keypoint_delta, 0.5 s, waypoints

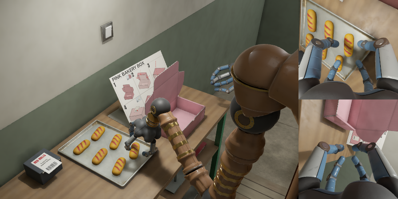R 372 935 1503, -82 56 14, -27 -58 77, 42, tips 0 -31 179, 30 0 179, 0 30 179, -30 0 179. L -47 1017 1101, -34 91 23, 76 12 63, 85, tips 0 52 179, 52 0 179, 0 -52 179, -52 0 179. Base. Camera 1936, 0 57 82, 100 0 0

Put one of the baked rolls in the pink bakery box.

R499499501504505495500500502t500500499i500500500m500500500r500500500 L453517535555509456557527466t500500500i500500500m500500500r500500500 B499500500
